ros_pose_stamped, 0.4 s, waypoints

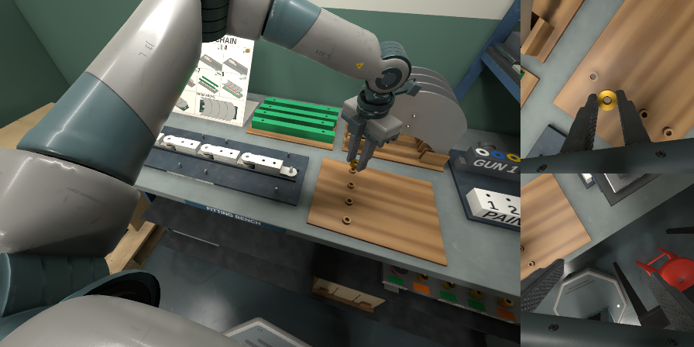R 420 -283 312, 7 -10 -99, -54 -84 4, 128. L 627 -17 87, 11 -9 -99, -63 -78 0, 29. Base. Head 26 48. Camera 127 33 513, 61 29 -74, 43 -90 0
right_pose: {position: {x: 0.4196, y: -0.2828, z: 0.3117}, orientation: {x: 0.958, y: -0.281, z: 0.049, w: 0.036}}
right_gripper: {position: 0.1280}
left_pose: {position: {x: 0.6271, y: -0.0168, z: 0.0871}, orientation: {x: 0.940, y: -0.334, z: 0.068, w: 0.025}}
left_gripper: {position: 0.0287}
base: {forward: 0.0000, left: 0.0000, turn_left: 0.000}
head: {pan: 0.448, tilt: 0.830}

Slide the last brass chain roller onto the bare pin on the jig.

right_pose: {position: {x: 0.4196, y: -0.2826, z: 0.3118}, orientation: {x: 0.958, y: -0.281, z: 0.049, w: 0.036}}
left_pose: {position: {x: 0.5807, y: 0.1110, z: 0.0877}, orientation: {x: 0.905, y: -0.419, z: 0.063, w: 0.030}}
left_gripper: {position: 0.0000}
